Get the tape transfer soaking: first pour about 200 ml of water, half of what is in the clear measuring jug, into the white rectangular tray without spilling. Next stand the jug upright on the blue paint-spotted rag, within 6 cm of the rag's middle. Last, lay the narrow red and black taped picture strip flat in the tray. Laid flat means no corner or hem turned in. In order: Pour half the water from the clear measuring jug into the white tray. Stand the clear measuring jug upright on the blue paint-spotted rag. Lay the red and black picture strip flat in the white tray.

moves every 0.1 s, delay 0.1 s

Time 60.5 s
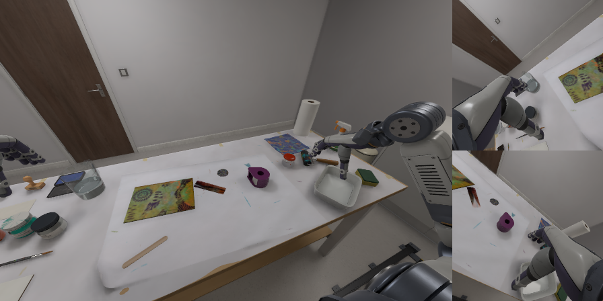C536 R582582345500600500466500594096t515488623i521606624m504606625r487607622l472604602e625591274 L373566317500600500535500406096t515512623i521394624m504394625r487393622l472396602e360560226 E480536

hold
B500501503
B500504509
B500508519
B500512529
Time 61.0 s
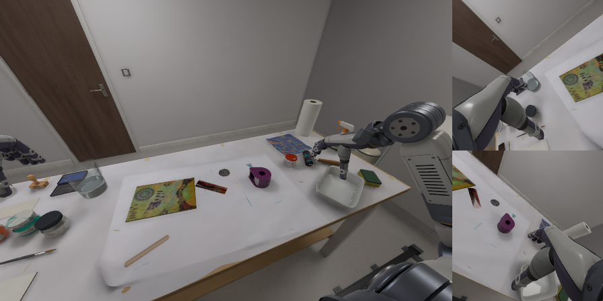C536 R582583345500600500466500594096t515488623i521606624m504606625r487607622l472604602e624591274 L373566317500600500534500406096t515512623i521394624m504394625r487393622l472396602e359560226 E480536

B500517539
B501521547
B502525555
B503528562
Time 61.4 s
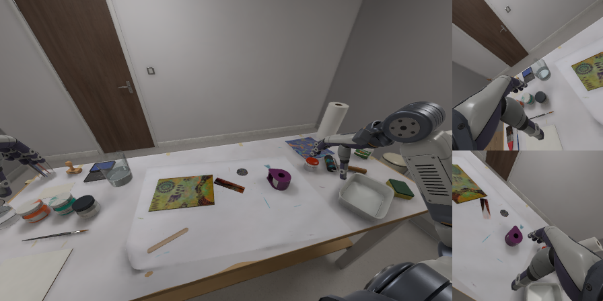C536 R582582345500600500466500594096t515488623i521606624m504606625r487607622l472604602e624591274 L373566317500600500535500406096t515512623i521394624m504394625r487393622l472396602e360560226 E480536

B505531569
B507534575
B509536579
B512538583
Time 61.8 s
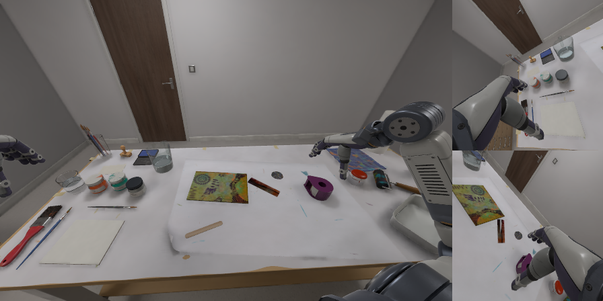C536 R582583345500600500466500594096t515488623i521606624m504606625r487607622l472604602e624591274 L373566317500600500535500406096t515512623i521394624m504394625r487393622l472396602e360560226 E480536

B514538585
B517539588
B520537587
B521535584
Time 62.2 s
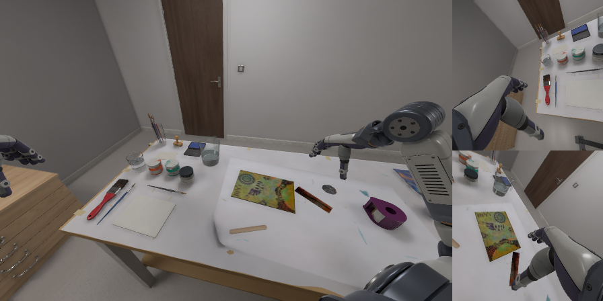C536 R582582345500600500466500594096t515488623i521606624m504606625r487607622l472604602e625591274 L373566317500600500535500406096t515512623i521394624m504394625r487393622l472396602e360560226 E480536

B522532582
B523529579
B523526575
B522522569
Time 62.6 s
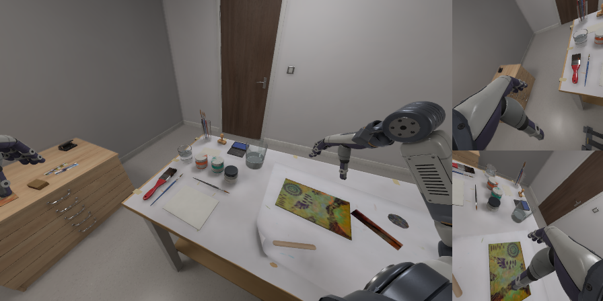C536 R583582345500600500466500594096t515488623i521606624m504606625r487607622l472604602e628591270 L373566317500600500535500406096t515512623i521394624m504394625r487393622l472396602e362560229 E480536

B521519564
B518515555
B516512547
B514509539
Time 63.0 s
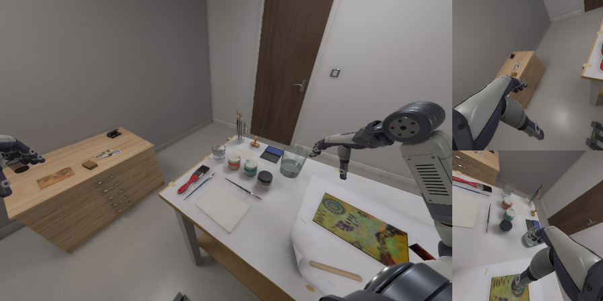C536 R583582345501600500466500594096t515488623i521606624m504606625r487607622l472604602e625591274 L373566317500600500534500406096t515512623i521394624m504394625r487393622l472396602e361560226 E480536

B511507530
B507505520
B503502510
hold
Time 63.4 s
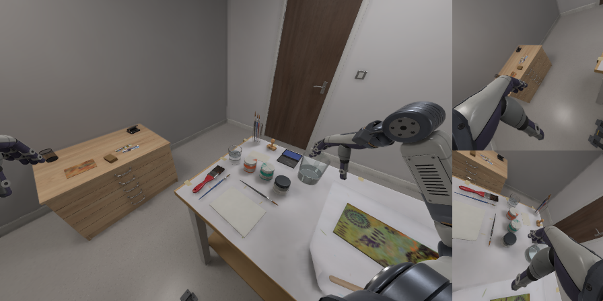C536 R583582345500600500466500594096t515488623i521606624m504606625r487607622l472604602e625591274 L373566317500600500535500406096t515512623i521394624m504394625r487393622l472396602e361560226 E480536

hold
hold
hold
hold
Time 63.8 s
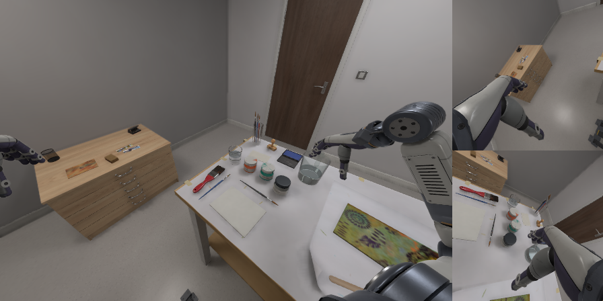C536 R582582345500600500466500594096t515488623i521606624m504606625r487607622l472604602e624591274 L373566317500600500535500406096t515512623i521394624m504394625r487393622l472396602e360560226 E480536

hold
hold
hold
Rt502501500i500501500
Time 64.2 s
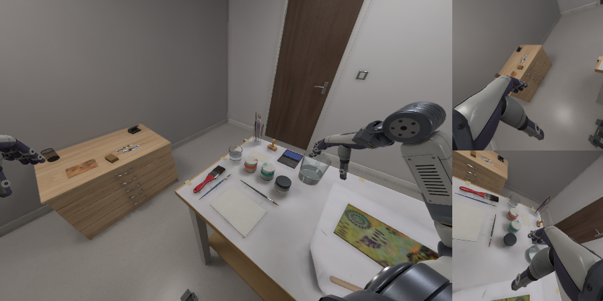C536 R582582345500600500466500594096t515488623i521606624m504606625r487607622l472604602e625591274 L373566317500600500535500406096t515512623i521394624m504394625r487393622l472396602e360560226 E480536

Rt524515503i501509496m500505499r500501500
Rt552545494i502520490m500517497r499510496l498503498
Rt558574475i505535475m500530490r498521491l496505496
Rt531590456i505532474m500538481r496526486l492512490
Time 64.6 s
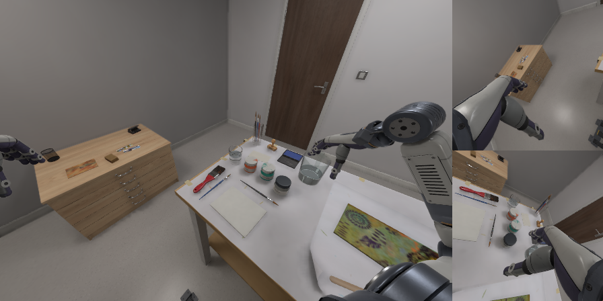C536 R583582345500600500466500594083t565526619i523623615m504623622r487616618l471605602e625591274 L373566317500600500535500406096t515512623i521394624m504394625r487393622l472396602e360560226 E480536

Rt495576457i504519482m501529481r496526482l490518483
Rm501515488l491516484
Rt484517491i500501498r499506495l496506493
Rt492505498i499490507m500494504r500498502l498502497
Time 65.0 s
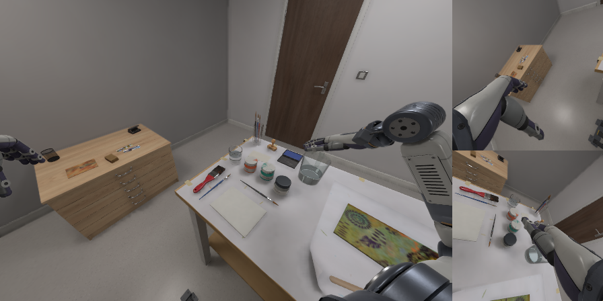C536 R582582345500600500466500594031t562600576i526640602m505651604r483641601l461620589e625591274 L373566317500600500535500406096t515512623i521394624m504394625r487393622l472396602e360560226 E480536

Rt499500501i498468512m500474514r501484510l500495503
Rt503497502i497450506m500450513r503462513l503480509
Rt503496503i498453495m500447503r503451506l505462506
Rm500459493r503455495l506458497
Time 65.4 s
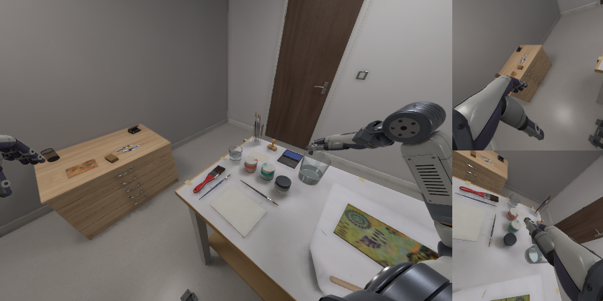C536 R582582345500600500466500594000t562598578i523591611m505604619r486605615l465598601e625591274 L373566317500600500535500406096t515512623i521394624m504394625r487393622l472396602e360560226 E480536

Rt502497501r501475492l503473492
hold
Rr500497497l500496497
R500501501l501497498
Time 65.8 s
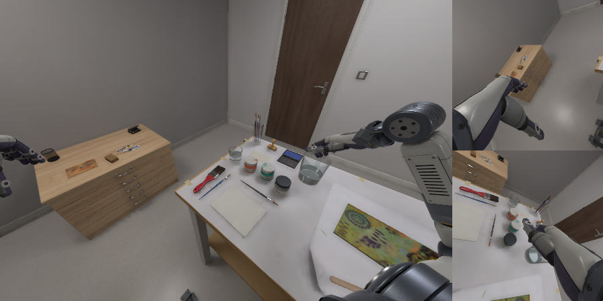C536 R582582345500600500466500594000t564596579i523581605m505584611r487580607l468571593e625591274 L373566317500600500535500406096t515512623i521394624m504394625r487393622l472396602e360560226 E480536

R500502504501501502500
R501504508501503505500
R502507514502506510500
R504510520503508513500
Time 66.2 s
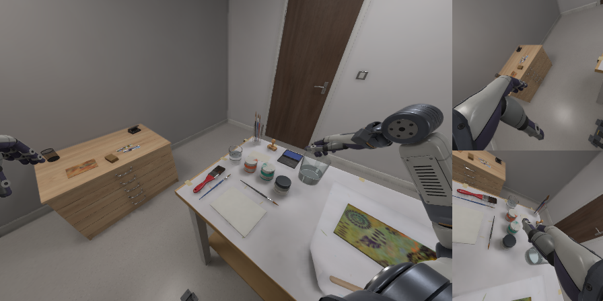C536 R583584348493600501470497595000t564595579i523581605m505584611r487579606l469569591e624593274 L373566317500600500535500406096t515512623i521394624m504394625r487393622l472396602e360560226 E480536

R505512525504509516500
R506512527504509517500
R507511528505510517500
R509509528505510517500
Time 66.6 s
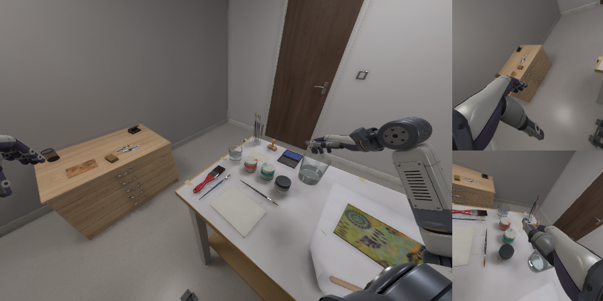C536 R584588359471595509484486598000t564595579i523581605m505584611r487579606l469568591e619601273 L373566317500600500535500406096t515512623i521394624m504394625r487393622l472396602e360560226 E480536

R510508528505510517500
R511508529504510517500
R512508529504510517500
R514507529505510517500
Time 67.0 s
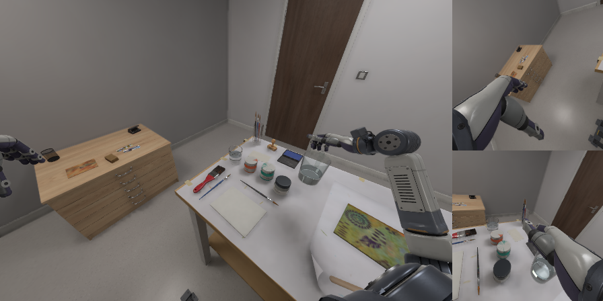C536 R588591371451585520502479598000t564595579i523581605m505584611r487579606l469568591e614608274 L373566317500600500535500406096t515512623i521394624m504394625r487393622l472396602e360560226 E480536

R515507528505510517500
R517506528504510517500
R518506529504510517500
R520506529505510517500
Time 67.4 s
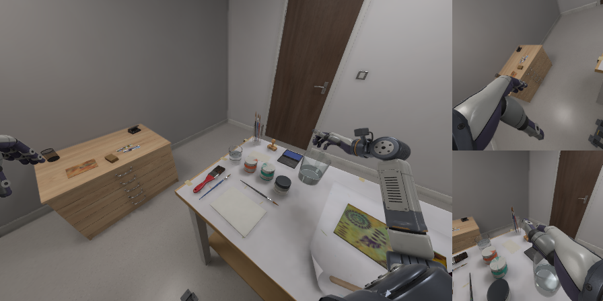C536 R594593383436570532521476595000t564595579i523581605m505584611r487579606l469568591e608613278 L373566317500600500535500406096t515512623i521394624m504394625r487393622l472396602e360560226 E480536

R521508529505510517500
R522507528504510517500
R524508528504511517500
R525508528504511517500
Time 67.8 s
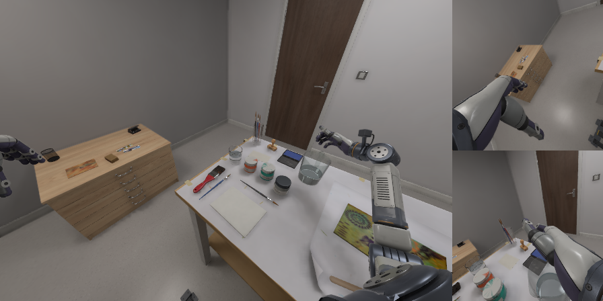C536 R602595395427551545539478589000t564595579i523581605m505584611r487579606l469568591e602616284 L373566317500600500535500406096t515512623i521394624m504394625r487393622l472396602e360560226 E480536

R526509528504510517500
R527509528504510516500
R529510527504511517500
R530511526504511517500
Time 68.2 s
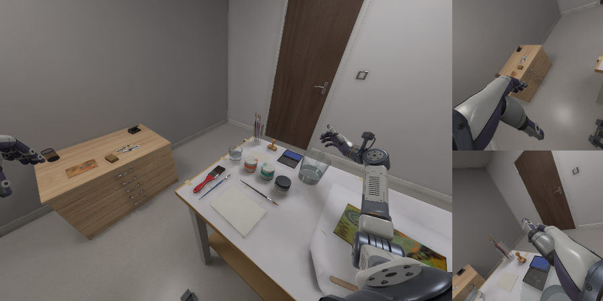C536 R615599408424527559558486580000t564595579i523581605m505584611r487579606l469568591e597615292 L373566317500600500535500406096t515512623i521394624m504394625r487393622l472396602e360560226 E480536

R532511526504510517500
R532512525504510516500
R532511523504510515500
R528511519504509514500
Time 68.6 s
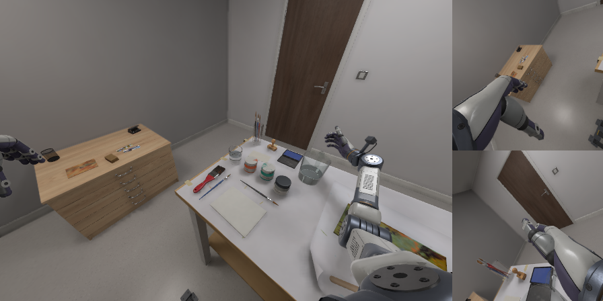C536 R626602417428509569569495573000t564595579i523581605m505584611r487579606l469568591e594609302 L373566317500600500535500406096t515512623i521394624m504394625r487393622l472396602e360560226 E480536

R521508513503506510500
R512506508501504506500
hold
R502501501
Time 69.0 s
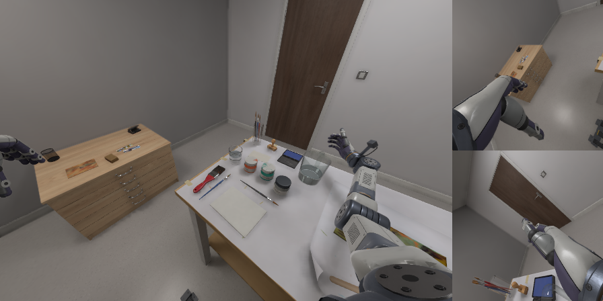C536 R632604422432500573573500568000t564595579i523581605m505584611r487579606l469568591e594604307 L373566317500600500535500406096t515512623i521394624m504394625r487393622l472396602e360560226 E480536

hold
R500500500
hold
R500503500 L500503500
R500510500e500509499 L500510500e500509500
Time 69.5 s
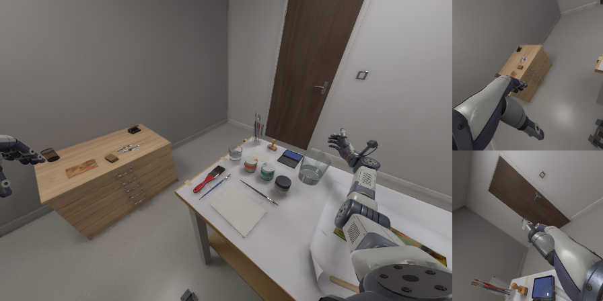C536 R632604422432500573573500568000t564595579i523581605m505584611r487579606l469568591e594604307 L373566317500600500534500406096t515512623i521394624m504394625r487393622l472396602e360561226 E480536

R500518500e500519499 L500519500e500518500
R499526500e500525500 L500526500e500525500
R500528501e500523500 L500527501e500525498
R500527500e500523500 L500526500e500524499
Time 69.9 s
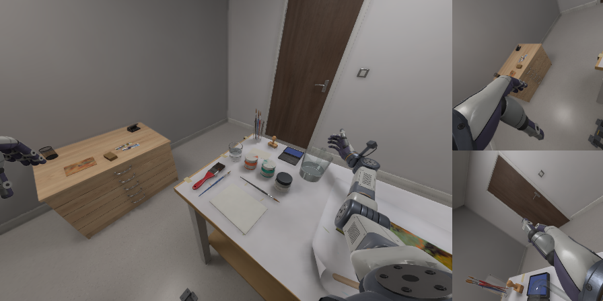C536 R632606422432500573573500568000t564595579i523581605m505584611r487579606l469568591e594604307 L373567317500600500535500406096t515512623i521394624m504394625r487393622l472396602e360561225 E480536

R500524500e500523500 L500524499e500524499
R500521500e500523500 L500522499e500523500
R500519500e500523500 L500519500e500522502
R500512500e500520499 L500513501e500517503
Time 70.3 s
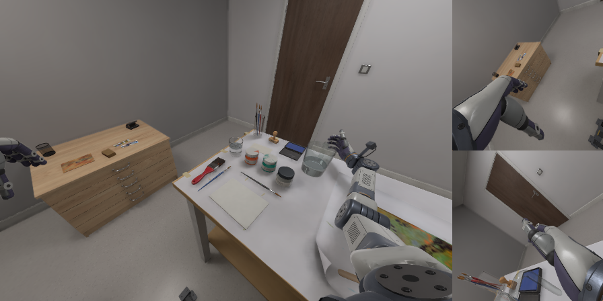C536 R632605422432500573573500568000t564595579i523581605m505584611r487579606l469568591e594604307 L373567317500600500535500406096t515512623i521394624m504394625r487393622l472396602e360561225 E480536

R500505500
L500500500
hold
hold
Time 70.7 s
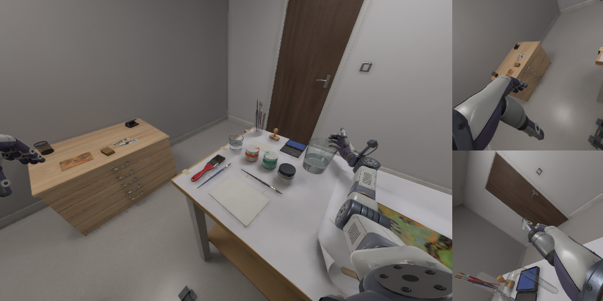C536 R632604422432500573573500568000t564595579i523581605m505584611r487579606l469568591e594604307 L373566317500600500535500406096t515512623i521394624m504394625r487393622l472396602e360560226 E480536

hold
R497502500500499500500
R493502499500496500500
R487503497500493500500
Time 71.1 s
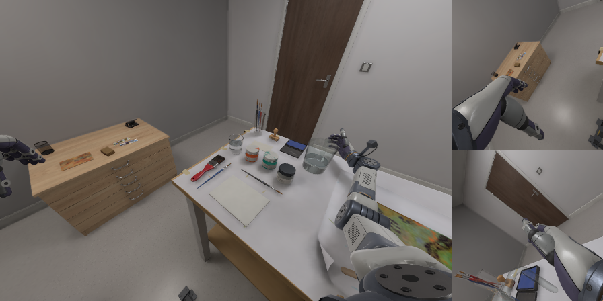C536 R630605421430500571571500570000t564595579i523581605m505584611r487579606l469568591e594604307 L373566317500600500535500406096t515512623i521394624m504394625r487393622l472396602e360560226 E480536

R483504496500490500500
R480506495500488500500
R480504494500488500500
R481502492500489500500
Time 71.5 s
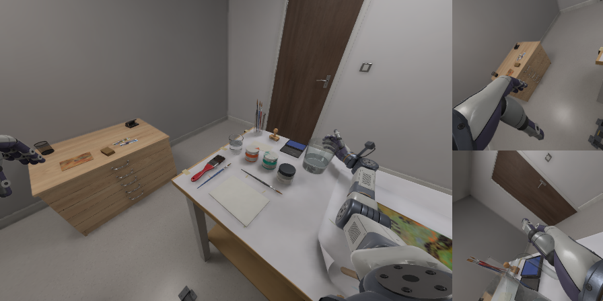C536 R622606419419500559559500581000t564595579i523581605m505584611r487579606l469568591e595603307 L373566317500600500535500406096t515512623i521394624m504394625r487393622l472396602e360560226 E480536

R482502491500489500500
R484501492500490500500
R486501493500491500500
R490501495500493500500
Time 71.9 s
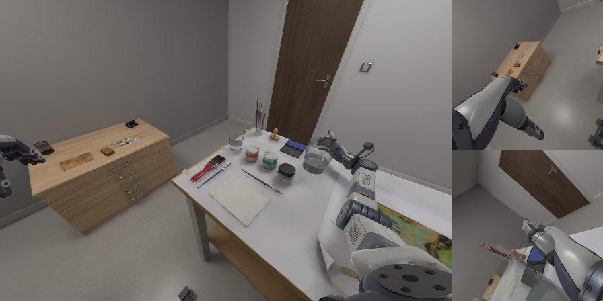C536 R616607415413500549549500587000t564595579i523581605m505584611r487579606l469568591e595604307 L373566317500600500535500406096t515512623i521394624m504394625r487393622l472396602e360560226 E480536

R494501496500496500500t499501500
R497500498500498500500
hold
Rt500500501
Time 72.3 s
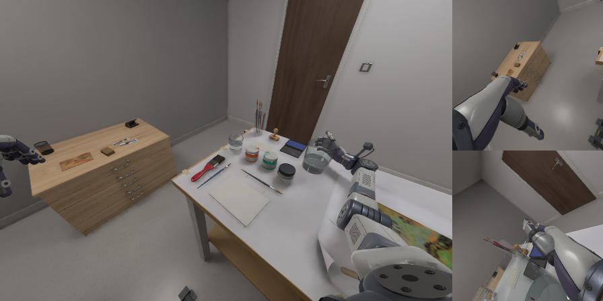C536 R614607414411500546546500589000t564596579i523581605m505584611r487579606l469568591e595603307 L373566317500600500535500406096t515512623i521394624m504394625r487393622l472396602e360560226 E480536

hold
hold
Ri499487492m500486492r501486492l501490493
hold
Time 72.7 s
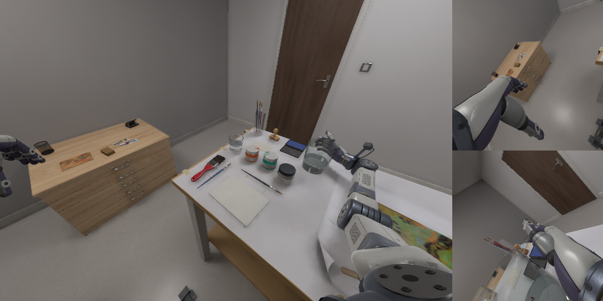C536 R614607414411500546546500589000t564596580i523574601m505577607r487571602l469563588e595603307 L373566317500600500535500406096t515512623i521394624m504394625r487393622l472396602e360560226 E480536

Ri499488492m500486492r501487492l501490493
Ri500490491m500488490r500489490l499503502
Ri500490491m500490490r500490490
Ri500491490m500491489r500492489
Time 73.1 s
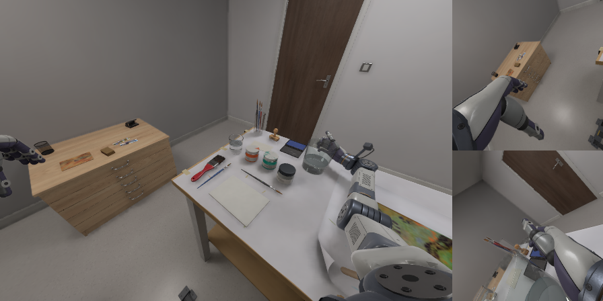C536 R614607414411499546546500589000t564596580i522562591m505563596r488558591l469563588e595603307 L373566317500600500535500406096t515512623i521394624m504394625r487393622l472396602e360560226 E480536

Ri500493490m500493489r500494489
Ri500494490m500493489r500494489
Ri500501501m500493488r500500501
Rm500493488
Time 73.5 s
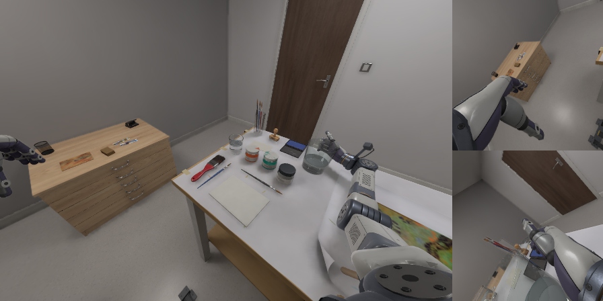C536 R614607414411500546546500589000t564596580i522554582m505554583r488551580l469564588e595603307 L373566317500600500535500406096t515512623i521394624m504394625r487393622l472396602e360560226 E480536

Ri500500499m500500499r500500499l501497498
Ri500499498m500500499r500499498
Ri500498497m500500498l501496498
Ri500498497m500499497r500499497l500496497
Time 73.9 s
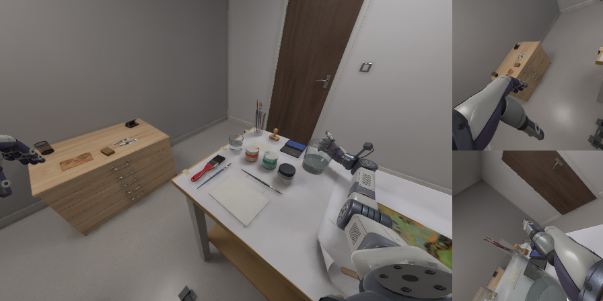C536 R614607414411500546546500589000t564596580i522555583m505551578r488552582l469562587e595603307 L373566317500600500535500406096t515512623i521394624m504394625r487393622l472396602e360560226 E480536

Ri500498496m500499497r500498497l500496497
Rm500500497r500498497l500496497
Ri500498496m500499496r500499497
Rm500499496r500499497
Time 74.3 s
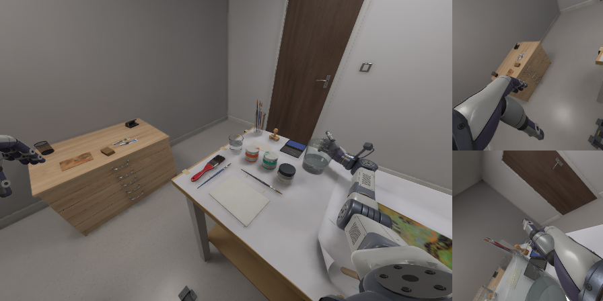C536 R614607414411499546546500589000t564596580i522553579m505550574r488550578l469558584e595603307 L373566317500600500535500406096t515512623i521394624m504394625r487393622l472396602e360560226 E480536

Ri500499496m500500496r500499497
Ri500499496m500500496r500499497l501498499
Rm500500496r500499497
Ri500499497r500499497
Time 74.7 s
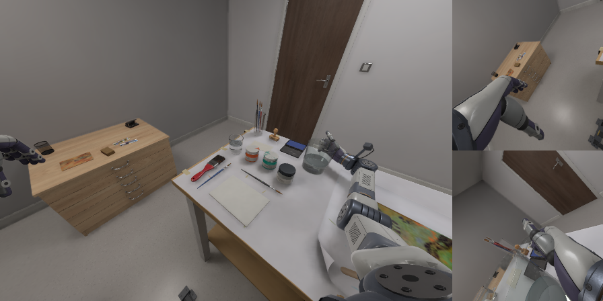C536 R614607414411499546546500589000t564596580i522551575m505549570r488549574l470557584e595603307 L373566317500600500535500406096t515512623i521394624m504394625r487393622l472396602e360560226 E480536

Ri500499497m500500497r500499497l500498499
Ri500499497m500500497r500499497
Ri500499497m500500497r500499497
Ri500500497m500500497
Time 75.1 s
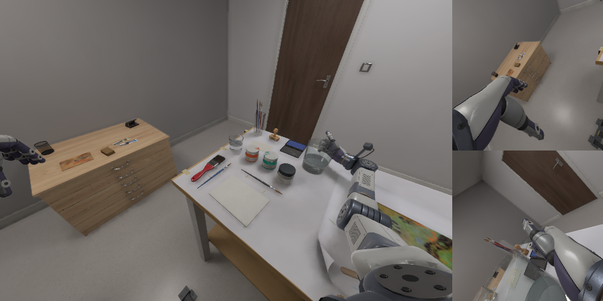C536 R614607414411499546546500589000t564596580i522550572m505549567r488548571l470555584e595603307 L373566317500600500535500406096t515512623i521394624m504394625r487393622l472396602e360560226 E480536

Ri500500497r500500497l500499499
Rm500500497
R501501500i500500497l500499499
Rr500500498
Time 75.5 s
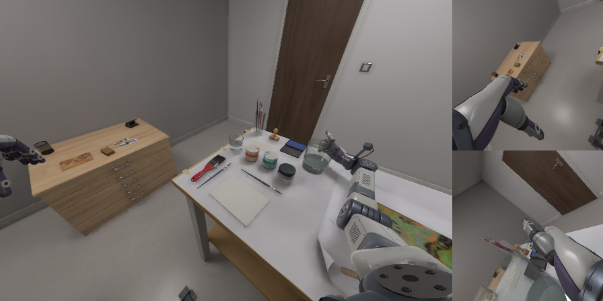C536 R615607414411499546546500589000t564596580i522550569m505548564r488548569l470555583e595603307 L373566317500600500535500406096t515512623i521394624m504394625r487393622l472396602e360560226 E480536

Rm500500498
Ri500500498r500500498l500499499
hold
Rm500500498
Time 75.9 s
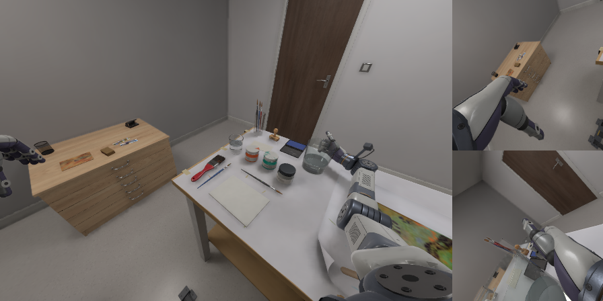C536 R615607414411499546546500589000t564596580i522550568m505548563r488548568l470554582e595603307 L373566317500600500535500406096t515512623i521394624m504394625r487393622l472396602e360560226 E480536

Rr500500498
R500499501499500499500
R500496501498500500500m500500498
R501493500497500500500
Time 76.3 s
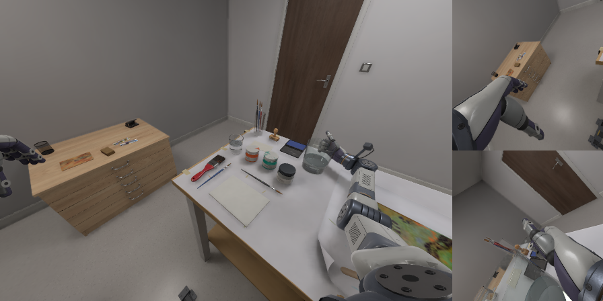C536 R614606414411499546546501589000t564596580i522550568m505547562r488548567l470554582e595604307 L373566317500600500535500406096t515512623i521394624m504394625r487393622l472396602e360560226 E480536

R501489500497500501500
R501484500496500501500r500500499l500499499
R500478501495500501500r500500499
R500472501495500502500i501500498r500500499
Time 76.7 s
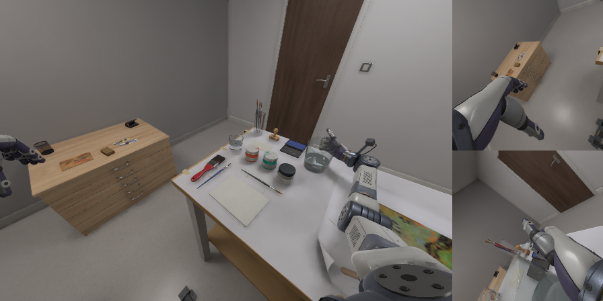C536 R614601414411500546546506589000t564596580i522548567m505548561r488548566l470553581e595604306 L373566317500600500535500406096t515512623i521394624m504394625r487393622l472396602e360560226 E480536

R499467502495500502500m500500499r500500499
R499465503495500502500
R499467503494500502500i500501498r500500499
R499472503494500503500
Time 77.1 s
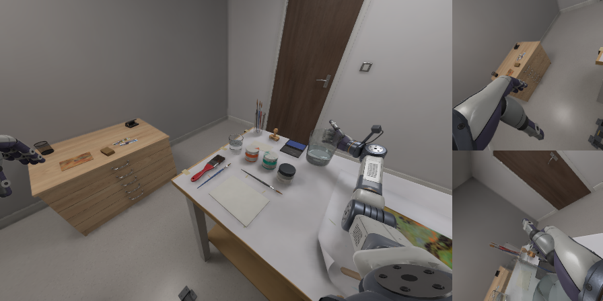C536 R614587416411500546546514588000t564596580i523547566m505547561r488548565l470553581e597601307 L373566317500600500535500406096t515512623i521394624m504394625r487393622l472396602e360560226 E480536

R499480502i500501498m500500499r500500499
R499488501497500501500
R500494500
R500496499i500501498r500500499
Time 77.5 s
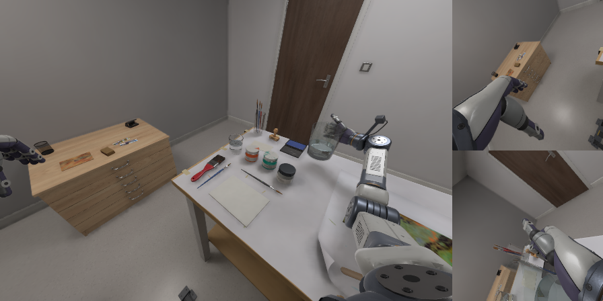C536 R614583416411500546546517587000t564596580i522546566m505547560r488548564l470553581e598599307 L373566317500600500535500406096t515512623i521394624m504394625r487393622l472396602e360560226 E480536

hold
Rm501500499
Rr500500499
hold
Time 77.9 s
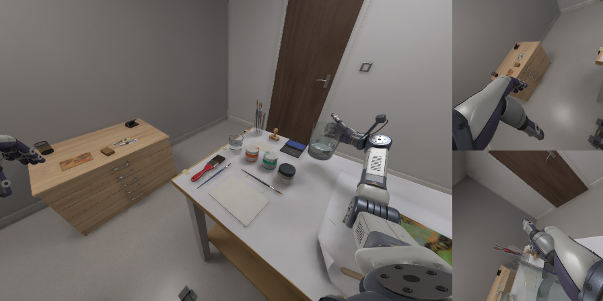C536 R614583416411500546546516587000t564596580i522546565m505547560r488549563l470553581e598599307 L373566317500600500535500406096t515512623i521394624m504394625r487393622l472396602e360560226 E480536

Ri501501498
R500498499m500500499
R499497499r500500499
hold
